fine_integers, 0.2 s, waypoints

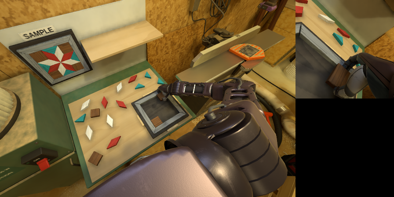R 440 -357 47, 0 0 -100, 100 -1 0, 48, tips 13 7 104, 20 68 105, 5 68 105, -9 36 47, -18 35 43. Base. Head -32 58. Camera 108 -39 727, 45 -28 -85, -53 -85 0
43951,-35686,4669,22289,22131,51,4842,1268,711,10449,1960,6816,10507,496,6810,10485,-867,3617,4666,-1823,3489,4277,0,0,0,-5568,10134

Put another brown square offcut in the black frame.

44023,-35712,4830,22319,22108,37,4765,1265,645,10451,1917,6920,10509,501,6864,10489,-895,3558,4701,-1791,3487,4285,7,2,-2,-5566,10134
